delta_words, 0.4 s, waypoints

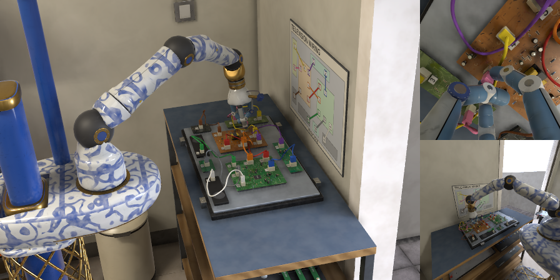R 62 990 1878, 13 99 -3, -90 11 -41, 9, tips 0 17 123, 12 1 148, -8 -4 145. Base. Camera 1053, -3 49 87, 100 6 0

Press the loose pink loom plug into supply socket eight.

R down 10 near 1 tipaway 3 cw 3 tipleft 1 close 9t500498498i488500496m509503498 B500500500
